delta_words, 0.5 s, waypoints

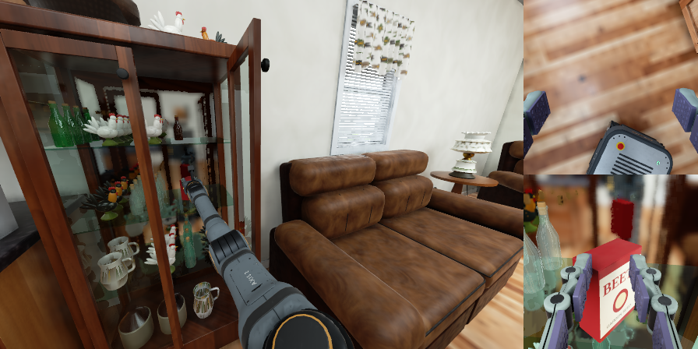R -368 270 843, -50 2 86, 86 0 50, 35. L -426 263 -287, -48 88 0, -10 -6 99, 106. Camera 1265, 0 27 96, 100 0 0

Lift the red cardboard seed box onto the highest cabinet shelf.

R right 16 away 4 cw 1 close 1 L right 0 tipaway 0
